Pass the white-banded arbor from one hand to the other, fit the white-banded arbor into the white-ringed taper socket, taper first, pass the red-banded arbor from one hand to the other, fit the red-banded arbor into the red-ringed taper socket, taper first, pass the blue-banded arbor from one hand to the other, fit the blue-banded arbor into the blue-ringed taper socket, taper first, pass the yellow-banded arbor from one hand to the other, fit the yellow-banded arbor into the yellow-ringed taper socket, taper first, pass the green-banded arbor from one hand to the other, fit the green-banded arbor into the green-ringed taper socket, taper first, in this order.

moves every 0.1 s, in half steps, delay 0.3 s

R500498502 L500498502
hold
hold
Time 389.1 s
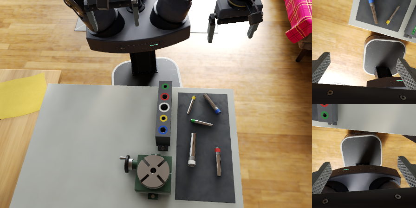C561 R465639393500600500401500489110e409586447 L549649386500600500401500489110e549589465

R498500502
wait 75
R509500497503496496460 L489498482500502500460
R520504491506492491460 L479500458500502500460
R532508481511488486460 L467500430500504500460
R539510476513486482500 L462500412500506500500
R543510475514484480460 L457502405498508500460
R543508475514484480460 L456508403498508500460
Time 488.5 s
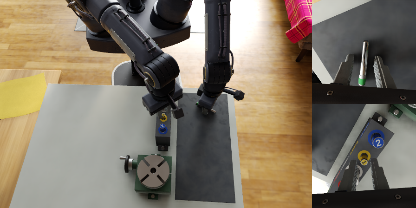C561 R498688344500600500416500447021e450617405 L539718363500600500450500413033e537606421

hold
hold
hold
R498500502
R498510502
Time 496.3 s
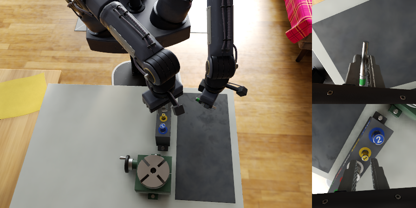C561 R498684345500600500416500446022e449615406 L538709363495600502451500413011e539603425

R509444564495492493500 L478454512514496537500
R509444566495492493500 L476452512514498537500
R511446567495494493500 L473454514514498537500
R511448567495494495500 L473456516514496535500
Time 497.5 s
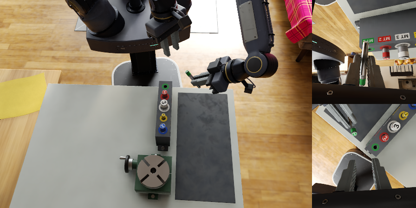C561 R506655381513599489425503434026e434591432 L523681371429565527460493409011e555609426

L459480524514498535500
R498498502 L459482525514498535500
L466488521511496528500
L475490516508498522500
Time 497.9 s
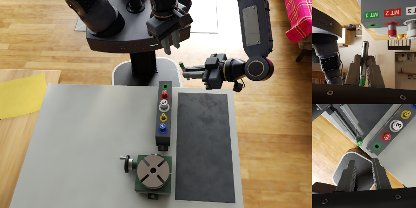C561 R506655382513599490425503434026e434591432 L515676376414542530464493407011e559612426

L486494508504498511500
hold
hold
hold
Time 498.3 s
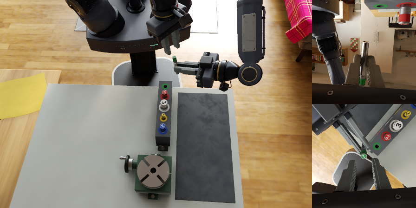C561 R506655382513599490425503434026e434591432 L508673380407519531467494406011e561615425

R500508502
R500520500
R500534498
R503542496
R503540496
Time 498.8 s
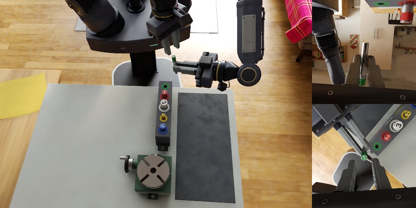C561 R507655382514599490425503434026e434591432 L508673380407518531468494405011e561615425

R502530498
R500514500
hold
hold
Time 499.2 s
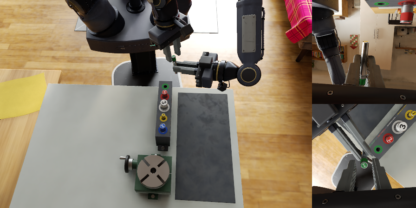C561 R507663381513599490425503434026e436592431 L508673380407518531468494405011e561615425

R497498504500502500474
hold
hold
hold
hold
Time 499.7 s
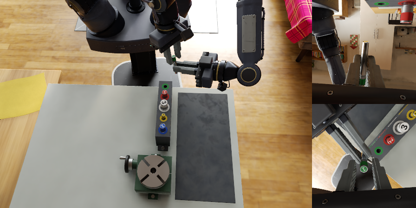C561 R508665381513599490425503434026e436592430 L508673380407518531468494405011e561615425

hold
hold
hold
L498498502500500500520
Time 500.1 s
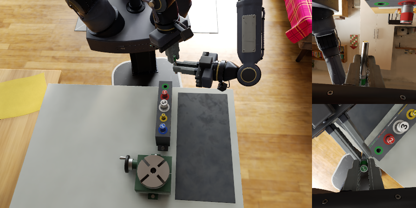C561 R508665381513599490425503434011e436592430 L508673380407518531468494405011e561615425

hold
hold
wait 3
L506498499
L523494496
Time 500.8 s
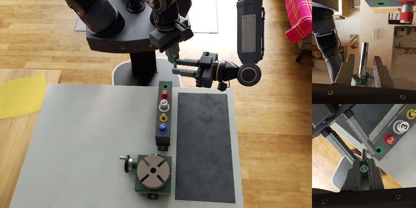C561 R508665381513599490425503434011e436592430 L508673380407518531468494405031e561615425

R494500499 L544492493499500494500
R491502494502500502500 L563488490496500487500
R478512486507500509500 L574486494492500478500
R463526477511500516500 L581486500489500470500
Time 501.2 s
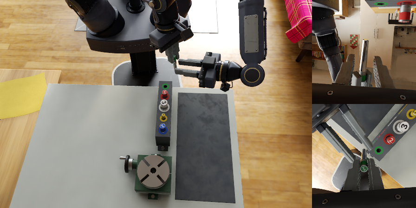C561 R508665381513599490425503434011e436592430 L511672379407519531468494405031e562615425

R461538477513500516500 L581486502490500466500
R474544485512500514500 L579486501490502466500
R487542496509500510500 L579486501488502463500
R492534501 L583486504488500463500
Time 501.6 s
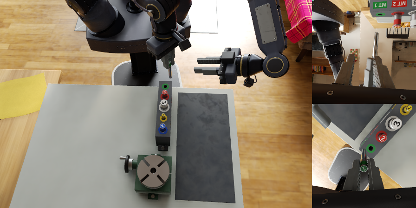C561 R503669377505600495424501435011e438594427 L528670378411536529467494406031e563613428

R496522501 L572488504489500468500
R498512502 L556490504492500476500
R498506502 L534492502494500485500
hold
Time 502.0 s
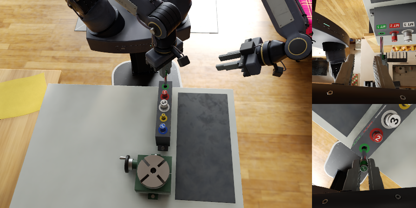C561 R500678375500600501424500435011e441598422 L545667378424560525466495406031e563609433

L500498502
R498498502
hold
hold
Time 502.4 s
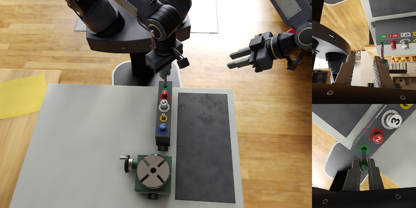C561 R500679375500600500424500435011e441598422 L552666378429567523465495406031e562608435

hold
L496498501
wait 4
R498502502500498500500
R498506502
R498508502
R498508502
R498508502
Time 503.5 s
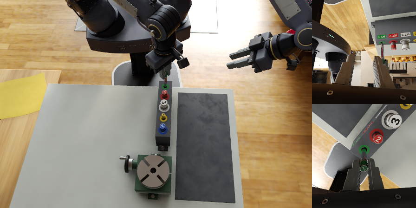C561 R500680375500600501425500434011e441598422 L551666378429567523465495406031e562608434

R498506502
hold
R498500502
hold
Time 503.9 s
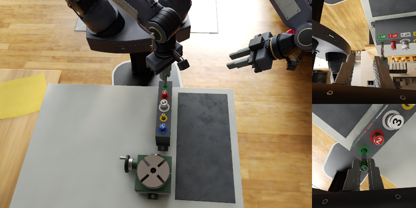C561 R500681375500600501425500434011e441599421 L551666378429567523465495406031e562608434

hold
R497508504
R497520504
R498536502
R498544500
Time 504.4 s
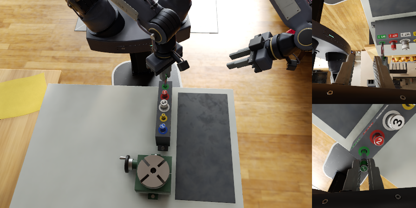C561 R500682375500600501425500434011e441599421 L551666378429567523465495406031e562608434

R498540502
R498530502
R498518502
R498510502500500500510
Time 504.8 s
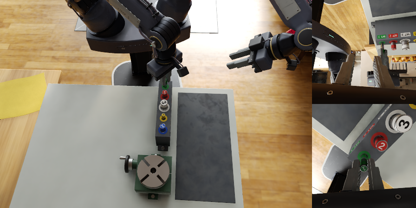C561 R500690375500600501425500434011e443600420 L551666378429567523465495406031e562608434

hold
R498502502
hold
hold
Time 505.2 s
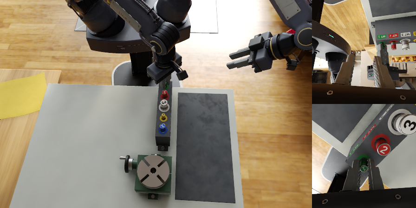C561 R500694375500600500425500434011e444601419 L551666378429567523465495406031e562608434

hold
R498496502
R498486502
R498476502
R499472504
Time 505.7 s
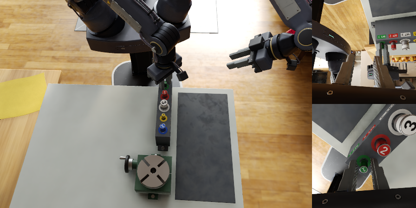C561 R500694375499600501425500434021e444602418 L551666378429567523465495406031e562608434

R499472504
R498482502
hold
hold
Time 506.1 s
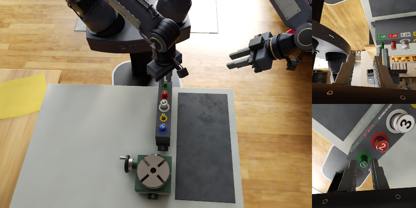C561 R500690376499600501425500434021e443601419 L551666378429567523465495406031e562608434

R498498502500500500485
hold
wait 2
R498500502
hold
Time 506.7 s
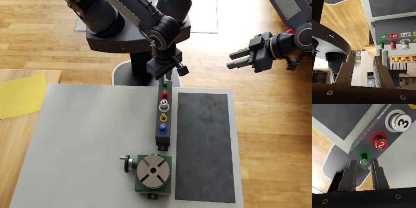C561 R500688375499600501425500434021e443600420 L551666378429567523465495406031e562608434

R498500502
R498508502
R498516502
R498522502
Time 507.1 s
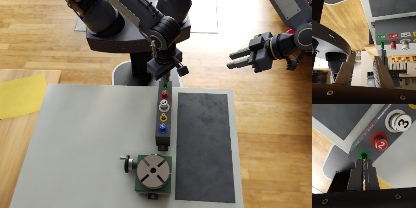C561 R500688375499600501425500434003e443600420 L551666378429567523465495406031e562608434

R498526502
hold
R498526502
hold
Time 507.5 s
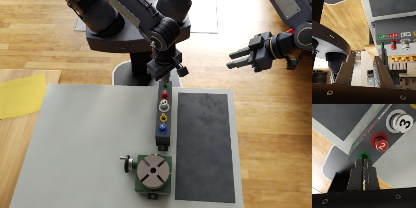C561 R500690375500600500425500434003e443600419 L551666378429567523465495406031e562608434

hold
R498508502
R498494502500500500518
R498490502
hold
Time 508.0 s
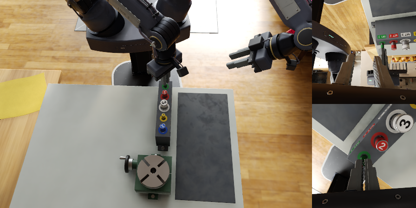C561 R500690375500600500425500434003e443600419 L551666378429567523465495406031e562608434

hold
hold
hold
R498500502
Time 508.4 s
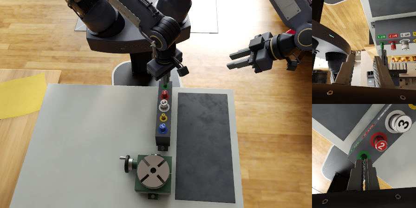C561 R500689375499600500425500434004e443600420 L551666378429567523465495406031e562608434

R498508502
R498518502
R498518502
R498512502
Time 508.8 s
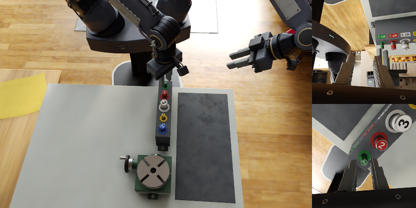C561 R500689375500600500425500434021e443600420 L551666378429567523465495406031e562608434

hold
hold
hold
R498498502500500500487
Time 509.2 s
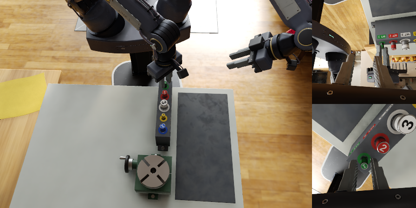C561 R500692375500600500425500434021e443601419 L551666378429567523465495406031e562608434

hold
hold
hold
hold
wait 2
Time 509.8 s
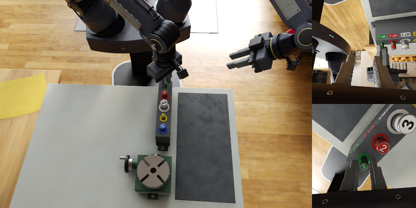C561 R500692375499600500425500434012e443601419 L551666378429567523465495406031e562608434

R498496502500500500496
R498494502
hold
hold
hold
R498498502
hold
hold
hold
R498498502500500500510
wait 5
